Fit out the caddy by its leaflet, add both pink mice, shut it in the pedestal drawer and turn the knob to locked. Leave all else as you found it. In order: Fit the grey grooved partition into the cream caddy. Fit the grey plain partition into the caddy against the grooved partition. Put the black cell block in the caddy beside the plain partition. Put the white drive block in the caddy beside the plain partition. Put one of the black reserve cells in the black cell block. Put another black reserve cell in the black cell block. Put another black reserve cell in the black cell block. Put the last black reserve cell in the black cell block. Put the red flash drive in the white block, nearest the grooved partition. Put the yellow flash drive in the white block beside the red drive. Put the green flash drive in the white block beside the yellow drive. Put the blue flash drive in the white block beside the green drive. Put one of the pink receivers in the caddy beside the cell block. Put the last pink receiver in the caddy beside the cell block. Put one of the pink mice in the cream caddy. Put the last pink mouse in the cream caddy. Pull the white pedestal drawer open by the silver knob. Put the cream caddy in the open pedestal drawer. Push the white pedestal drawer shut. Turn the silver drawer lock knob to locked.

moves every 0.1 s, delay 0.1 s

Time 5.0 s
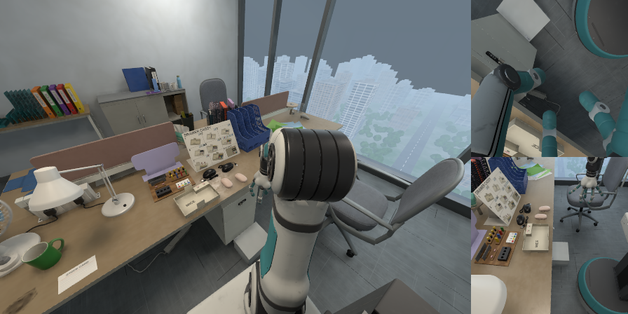C537 R535655378500600500415500448052t500482648i612464630m524534652r476534652l393465634e528538293

Rm493490498r507490498
R501499499m494491498r506491498
Rm494492498r506492498
Rm494492498r506492498
Rm494492498r506492498
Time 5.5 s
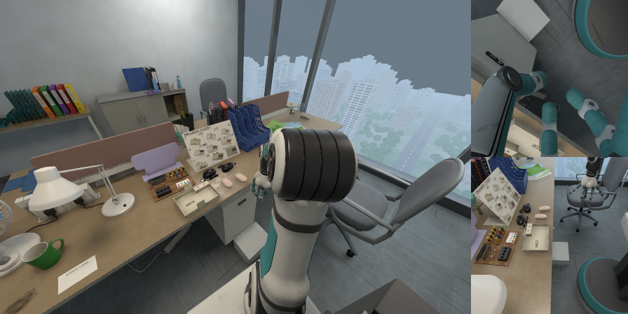C537 R536655378500600500415500448032t500483647i612464630m516522649r484522649l393465634e528538293

Rm495493498r505493498
Rm496495498r504495498
B505502500
B514505500
B524508500
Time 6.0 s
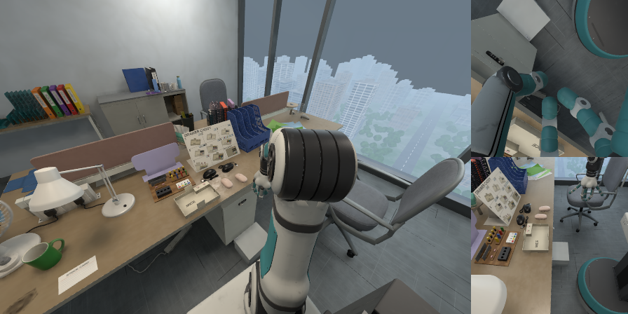C537 R535655378500600500415500447018t500483647i612464630m510514647r490514647l393465634e527538293

B534511500
B542514500
B547516500
B550517500
B551518500
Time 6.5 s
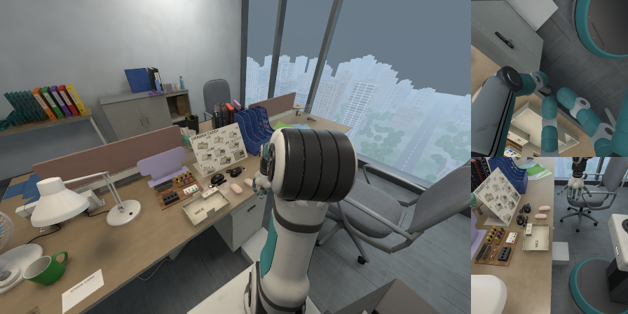C537 R536655378500600500415500448018t500483647i612464630m510514647r490514647l393465634e530538291

B550517500
B547516500
B541514500
B533511499
B524508499
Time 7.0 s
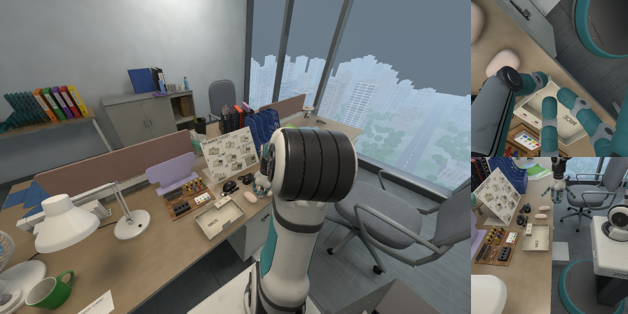C537 R536655378500600500415500448018t500483647i612464630m510514647r490514647l393465634e530538291

B514505500
hold
hold
hold
hold
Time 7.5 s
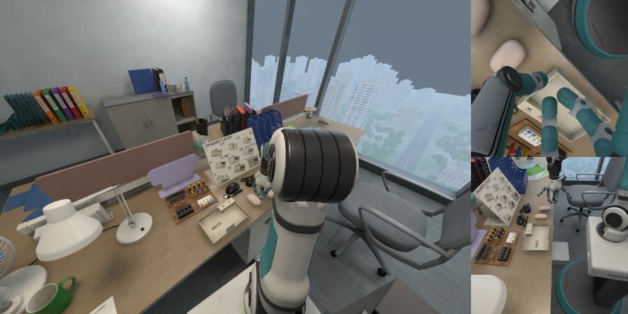C537 R536655378500600500415500448018t500483647i612464630m510514647r490514647l393465634e527538292

hold
hold
hold
R490501502500504500500
R477503504500509500500
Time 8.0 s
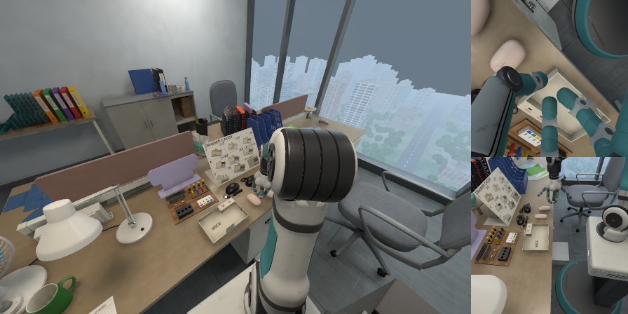C537 R535655378500600500414500448018t500483647i612464630m510514647r490514647l393465634e528538293

R465505507500513500500
R456505509500516501500
R452506510500518501500
R451507510501518501500
R451507510501518501500
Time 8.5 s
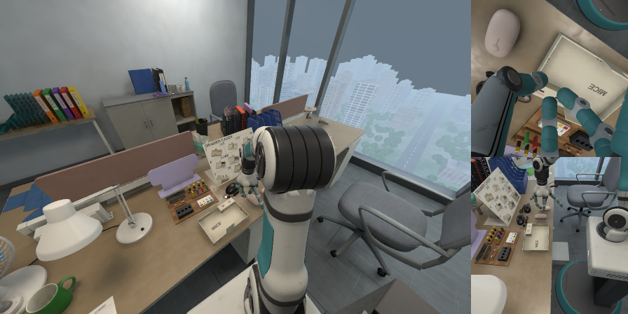C537 R513658383500600500403500475018t500483647i612464630m510514647r490514647l393465634e524539298

R451506510500518501500
R452506510500518501500
R452506510500519501500
R451506510500519501500
R451506510501518501500
